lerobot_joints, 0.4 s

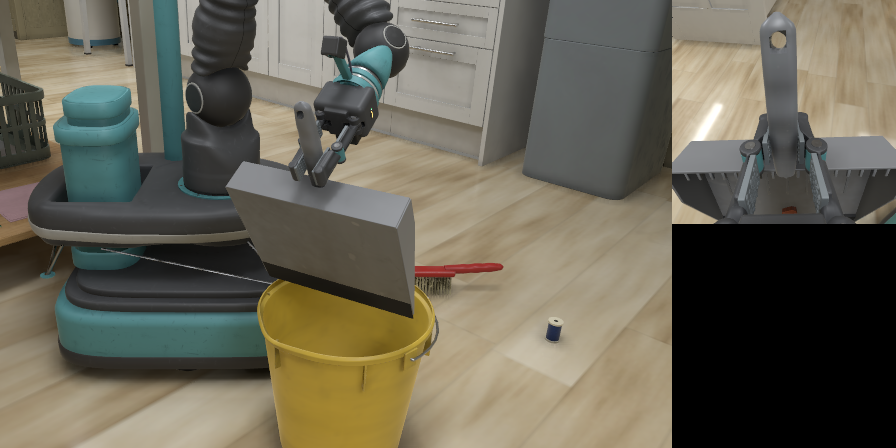R joints 48 11 128 -82 56 132, 225 -475 534, -43 -76 -49, -87 50 0, 20. Torso joints 50. Camera 205 -1216 798, 7 91 -42, 100 -6 4
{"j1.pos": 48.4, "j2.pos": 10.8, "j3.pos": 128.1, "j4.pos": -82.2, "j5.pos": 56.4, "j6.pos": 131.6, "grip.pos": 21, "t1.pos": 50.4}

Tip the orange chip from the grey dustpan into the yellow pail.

{"j1.pos": 32.6, "j2.pos": 14.8, "j3.pos": 133.6, "j4.pos": -85.8, "j5.pos": 78.5, "j6.pos": 147.6, "grip.pos": 1, "t1.pos": 50.5}
